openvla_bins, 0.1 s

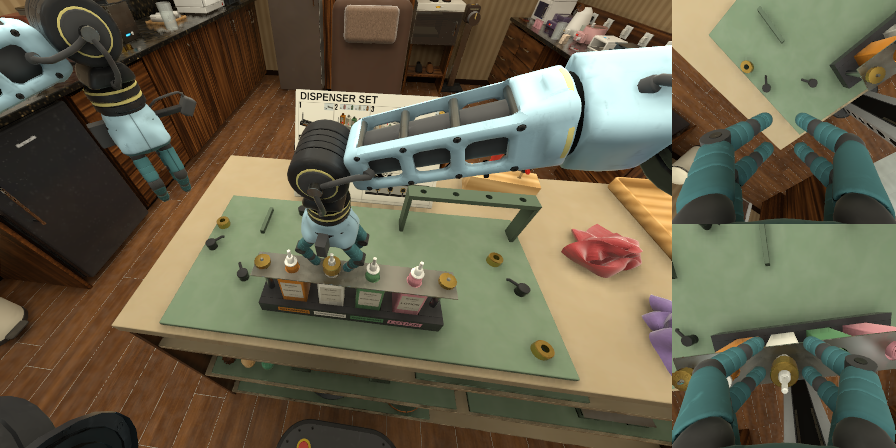R -4 54 467, 4 55 83, 97 17 -17, 40, tips 18 -28 131, 19 28 131, -19 28 131, -19 -29 131. L -291 -71 453, -1 67 74, 67 55 -49, 23, tips 19 19 131, 19 -20 131, -19 -20 131, -19 20 131. Base. Camera 549, 0 -67 -74

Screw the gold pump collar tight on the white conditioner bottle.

125 129 128 128 100 97 92 128 128 128 128 128 128 128 128 128 128 128 128 128 128 128 128 128 128 52 128 128 128 128 128 128 128 128 128 128 128 128 128 128 128
